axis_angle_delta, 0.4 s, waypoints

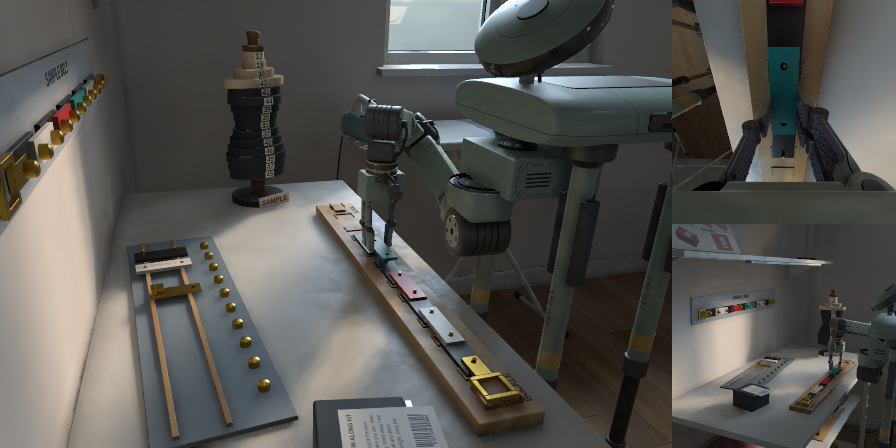R 424 -56 62, 0 0 -100, 100 2 0, 31. Base. Camera 809 947 514, -26 -89 -37, -96 27 2

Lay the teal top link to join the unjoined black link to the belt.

position: 0.1 0.0 -1.2; rotation: 0.40 -0.58 0.71 0.1; gripper: 2.2
base: 0.0 0.0 0.0
